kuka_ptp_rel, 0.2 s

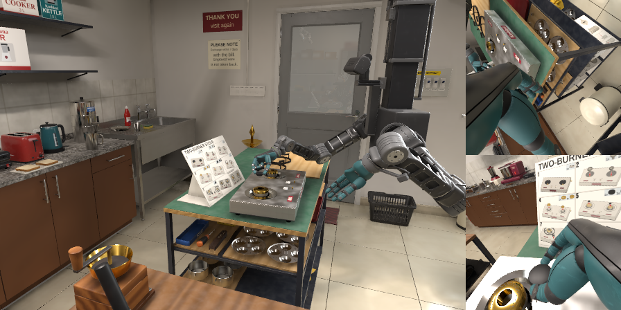R joints 50 5 -50 84 27 -55 80, 633 154 1016, 8 77 -64, 99 -10 0, 19, tips 15 23 124, 15 69 125, 6 45 63, -10 42 56. L joints 143 123 -105 103 -80 95 56, 346 642 1105, 71 29 -64, -3 92 38, 96, tips 15 12 123, 21 -106 124, 4 -106 125, -13 -107 122. Torso joints 338. Base. Camera 521 1617 1496, 16 -95 -26, -99 -16 0

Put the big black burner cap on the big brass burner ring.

R: PTP_REL {A1 -0.05, A2 -1.47, A3 -0.46, A4 -0.98, A5 -1.31, A6 0.17, A7 0.70}
R: GRIP(4.1)
L: PTP_REL {A1 0.01, A2 -0.07, A3 0.03, A4 -0.12, A5 0.00, A6 0.04, A7 -0.06}
